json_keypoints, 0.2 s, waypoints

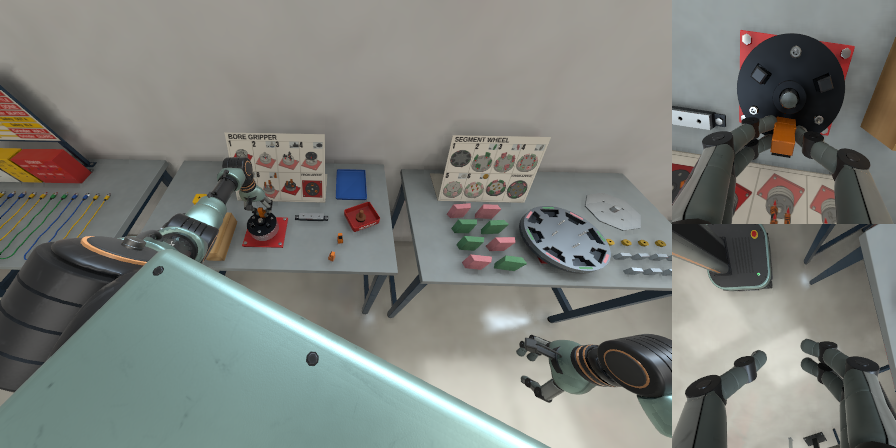R 316 -361 221, 0 1 -100, 100 0 0, 37, tips 0 -28 145, 12 26 147, -12 26 147. L 484 540 96, 2 -5 -100, -48 88 -6, 16, tips 0 17 145, 12 -16 147, -12 -17 146. Base. Camera 116 30 830, 50 24 -83, 43 -90 0
{"right": {"points": [316.1, -361.9, 341.3, 287.9, -361.1, 221.2, 344.9, -361.2, 221.4], "thumb": [0.0, -27.8, 145.4], "index": [11.5, 26.2, 146.6], "middle": [-11.5, 26.3, 146.7]}, "left": {"points": [481.0, 546.6, 215.4, 475.2, 555.9, 94.5, 492.4, 524.4, 96.6], "thumb": [0.0, 17.0, 145.1], "index": [11.5, -15.6, 146.6], "middle": [-11.5, -16.6, 146.2]}, "base": [0.0, 0.0, 0.000]}

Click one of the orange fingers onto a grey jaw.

{"right": {"points": [316.7, -361.4, 341.4, 288.7, -360.7, 221.3, 345.1, -360.8, 221.4], "thumb": [0.0, -27.1, 145.3], "index": [11.5, 25.5, 146.5], "middle": [-11.5, 25.9, 146.7]}, "left": {"points": [481.0, 547.1, 215.5, 478.5, 549.8, 95.0, 488.6, 531.2, 96.3], "thumb": [0.0, 3.2, 138.8], "index": [11.5, -2.9, 141.9], "middle": [-11.5, -5.0, 142.3]}, "base": [0.0, 0.1, 0.000]}
